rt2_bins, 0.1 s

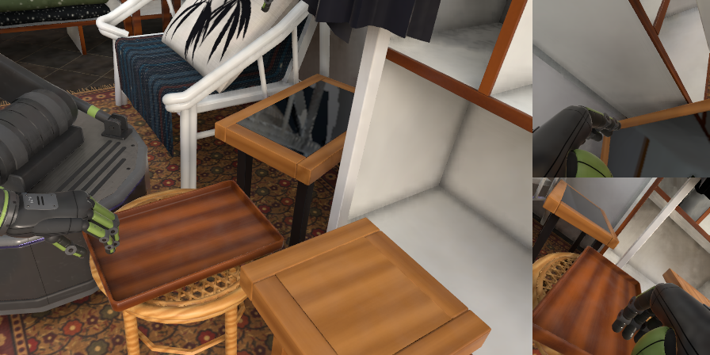R 321 -246 324, 25 22 -94, 71 61 34, 26, tips 15 26 124, 21 67 126, 4 67 125, -12 68 122, -27 70 109. L 501 309 557, 0 0 -100, -100 0 0, 96, tips 15 12 123, 21 -106 124, 4 -106 125, -13 -107 122, -28 -104 102. Camera 666 -680 832, -15 80 -59, 97 24 7

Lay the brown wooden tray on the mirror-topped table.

0 128 128 126 128 128 129 186 128 128 128 128 128 128 128 128 128 128 128 128 128 128 128 128 128 128 128 128 128 0 128 128 128 128 128 128 128 128 128 128 128 128 128 128 128
